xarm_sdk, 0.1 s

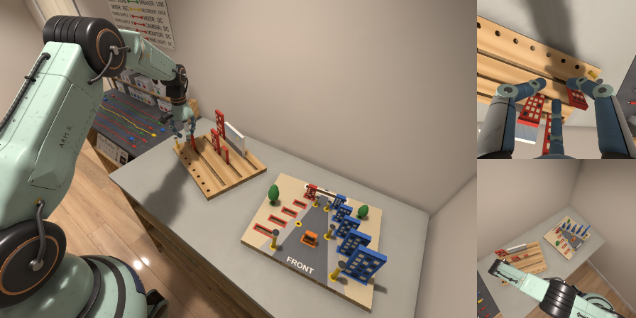R 540 268 150, -2 -1 -100, 45 89 -2, 38, tips 0 -28 147, 23 13 146, -23 13 146. Base. Camera 98 -377 683, 57 47 -67, 62 -79 -3
arm.set_servo_cartesian([539.8, 267.7, 150.4, -179.0, -0.4, 153.3])
arm.set_gripper_position(228)
arm.move_thumb(0.0, -27.5, 146.7)
arm.move_index(23.4, 13.3, 146.5)
arm.move_middle(-23.2, 13.3, 146.2)
base.move(0.0, 0.0, 0.0)

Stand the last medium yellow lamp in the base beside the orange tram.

arm.set_servo_cartesian([545.8, 330.0, 134.4, -179.6, -0.2, 158.1])
arm.set_gripper_position(225)
arm.move_thumb(0.0, -28.1, 146.7)
arm.move_index(23.0, 13.4, 146.5)
arm.move_middle(-22.9, 13.4, 146.3)
base.move(0.0, -0.1, 0.0)
